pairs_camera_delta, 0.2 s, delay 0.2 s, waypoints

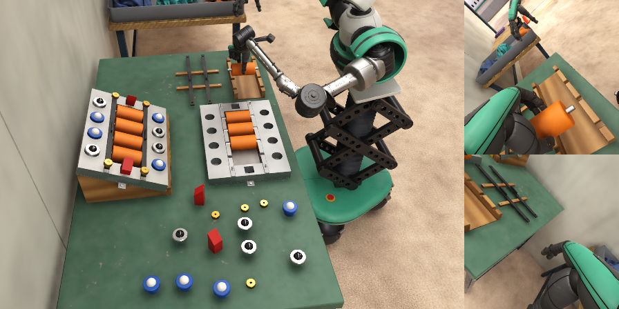R 74 -669 2009, 0 72 70, -92 26 -28, 96, tips 15 -12 123, 23 106 124, 6 106 125, -10 40 66, -21 39 59. L 42 -350 1714, -1 71 70, 12 70 -71, 43, tips 15 -18 124, 24 -76 126, 6 -76 125, -10 -41 57, -21 -41 52. Base. Camera 1061, 0 -72 -70

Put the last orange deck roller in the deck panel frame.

R: position x=+0 y=+1 z=+0 thumb thumb_x=+0 thumb_y=+0 thumb_z=+0 index index_x=-1 index_y=+0 index_z=+0 middle middle_x=-1 middle_y=+0 middle_z=+0 ring ring_x=+0 ring_y=-1 ring_z=+1 little little_x=+0 little_y=+0 little_z=+0 | L: position x=+0 y=+84 z=-86 rotation rx=-0.4 ry=+0.3 rz=+0.0 grip=-14 thumb thumb_x=+2 thumb_y=-28 thumb_z=-8 index index_x=-1 index_y=+16 index_z=-3 middle middle_x=-1 middle_y=+16 middle_z=-5 ring ring_x=+0 ring_y=-2 ring_z=-1 little little_x=+0 little_y=+0 little_z=+0 | base forward=+0 left=+0 turn_left=+0.0
